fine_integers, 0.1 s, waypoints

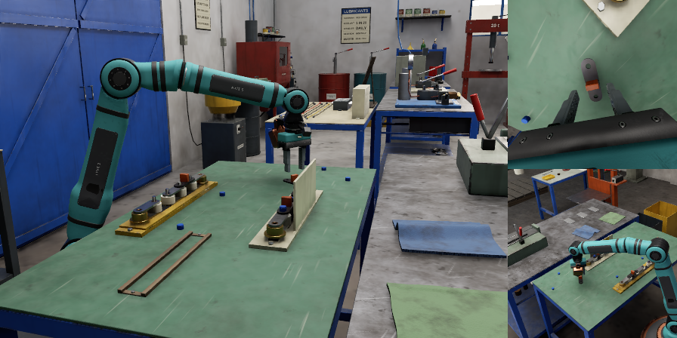R 680 359 57, 0 0 -100, -51 -86 0, 52. Base. Camera 1164 -1110 429, -38 89 -24, 92 39 -2
68027,35893,5717,30282,-8353,22,5184,0,0,0

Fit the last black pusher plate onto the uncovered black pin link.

68005,35944,1809,30285,-8429,42,5268,-83,-101,0
